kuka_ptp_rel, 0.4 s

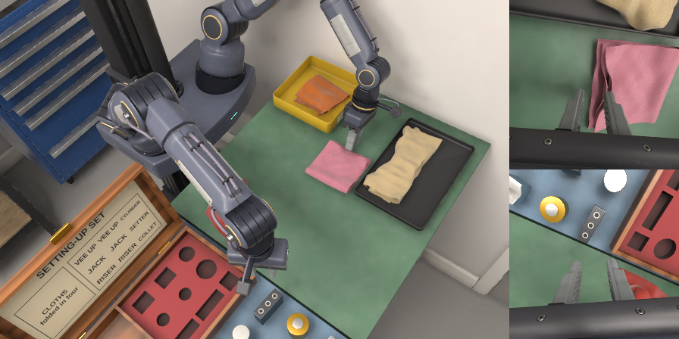R joints -7 47 -30 51 2 81 47, 609 -322 182, 0 0 -100, -86 -50 0, 31. L joints 4 45 1 87 -3 47 1, 535 162 32, 1 -32 -95, 4 -94 33, 24. Torso joints 525. Camera 889 -548 1091, -41 38 -83, 78 62 -10

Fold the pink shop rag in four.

L: PTP_REL {A1 -8.93, A2 -1.49, A3 -5.07, A4 -0.77, A5 -5.19, A6 3.32, A7 8.56}
L: GRIP(35.2)
